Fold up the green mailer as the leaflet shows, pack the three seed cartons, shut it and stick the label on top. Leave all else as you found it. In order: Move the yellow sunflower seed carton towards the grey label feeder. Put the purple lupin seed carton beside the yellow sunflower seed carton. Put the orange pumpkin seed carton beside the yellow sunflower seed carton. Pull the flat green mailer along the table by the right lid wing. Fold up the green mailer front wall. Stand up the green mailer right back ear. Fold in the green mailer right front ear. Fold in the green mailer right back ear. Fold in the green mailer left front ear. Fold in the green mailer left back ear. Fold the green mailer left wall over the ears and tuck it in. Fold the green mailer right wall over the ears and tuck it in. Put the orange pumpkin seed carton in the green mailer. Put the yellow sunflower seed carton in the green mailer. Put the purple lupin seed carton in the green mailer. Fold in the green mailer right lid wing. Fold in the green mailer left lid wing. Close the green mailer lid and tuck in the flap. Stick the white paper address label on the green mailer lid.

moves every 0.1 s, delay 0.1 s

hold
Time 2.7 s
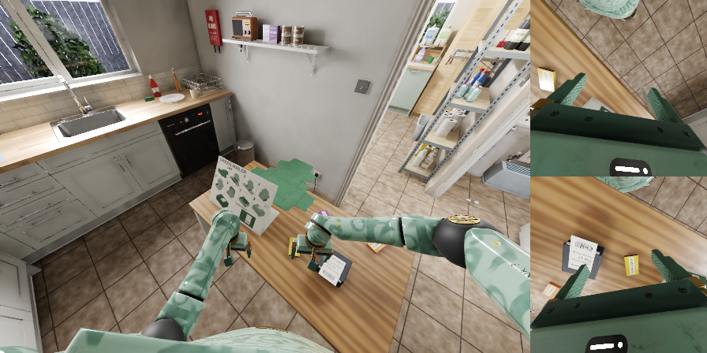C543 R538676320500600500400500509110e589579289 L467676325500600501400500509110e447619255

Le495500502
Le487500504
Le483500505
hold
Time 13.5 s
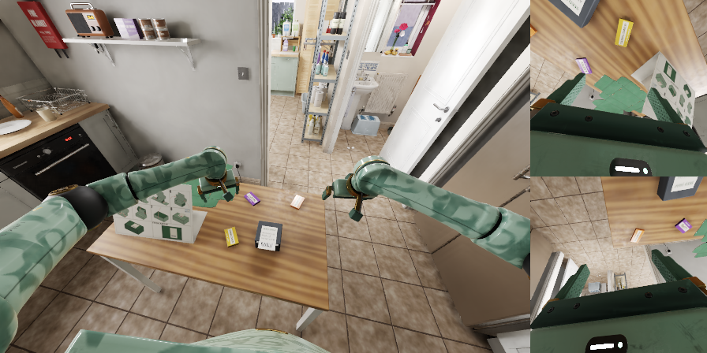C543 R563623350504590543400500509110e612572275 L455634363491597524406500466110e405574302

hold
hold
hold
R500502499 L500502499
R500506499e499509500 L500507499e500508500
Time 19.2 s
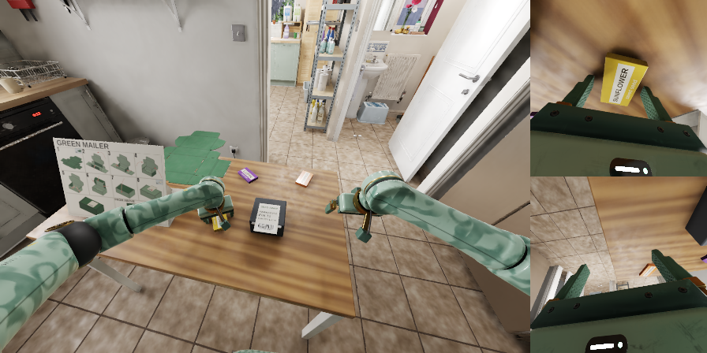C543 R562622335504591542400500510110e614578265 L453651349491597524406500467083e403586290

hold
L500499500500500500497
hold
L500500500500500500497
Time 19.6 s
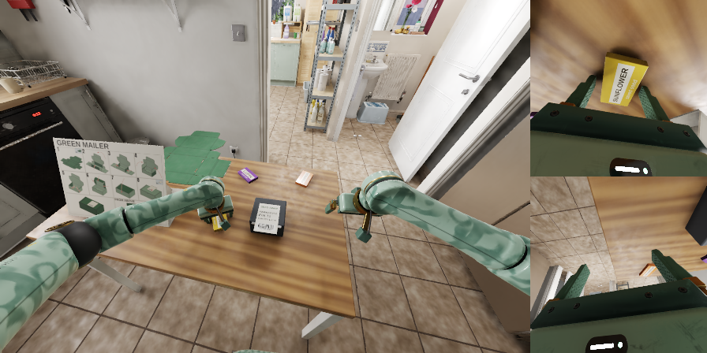C543 R562622335504591542400500510110e614578265 L453651349491597524406500467077e403586290

L500500499
L500500499500500500497
hold
L500499500500500500497
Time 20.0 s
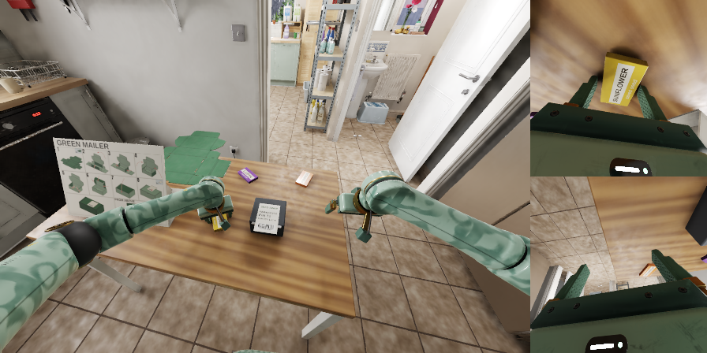C543 R562622335504591542400500510110e614578265 L453651349491597524406500467071e403586290

hold
L500500500500500500497
hold
L500500499500500500497
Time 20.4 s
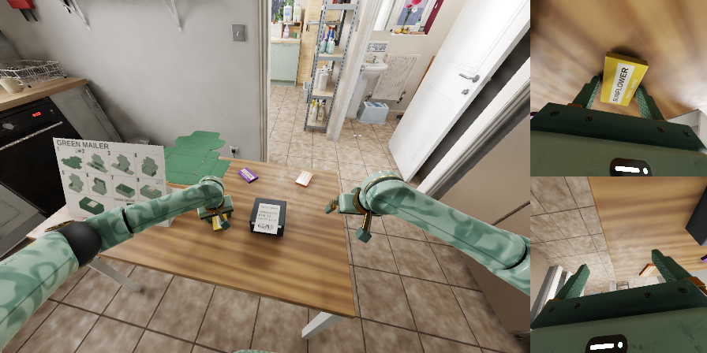C543 R562622335504591542400500510110e614578265 L453651349491597524406500467065e403586290

hold
L500499499500500500497
hold
L500500500500500500497
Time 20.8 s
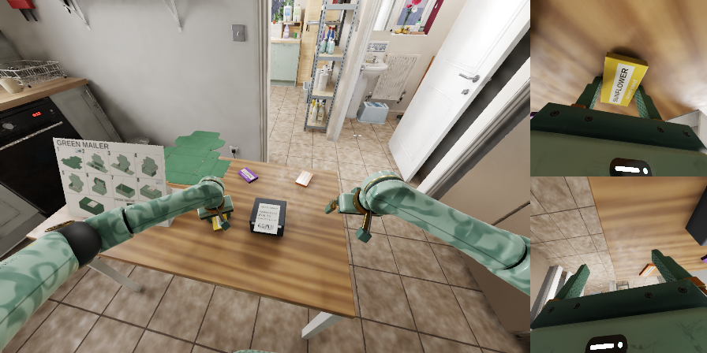C543 R562622335504591542400500510110e614578265 L453651349492597524406500467059e403586290

hold
L500499500500500500497
hold
L500499500500500500497
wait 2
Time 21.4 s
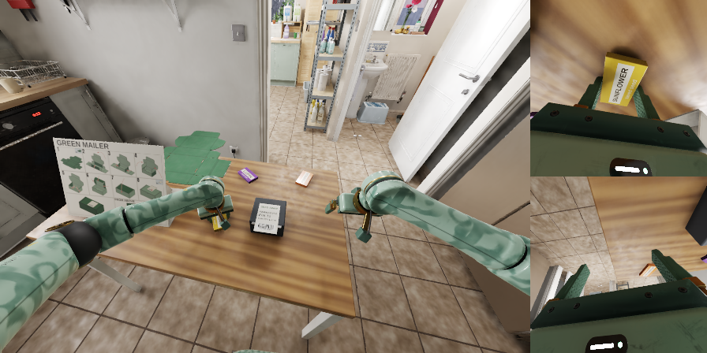C543 R562622335504591542400500510110e614578265 L453651349492597524406500467054e403586290

L500490497500504500500
L500479493500508500497
L502470487501513500500
L505467480500517500500
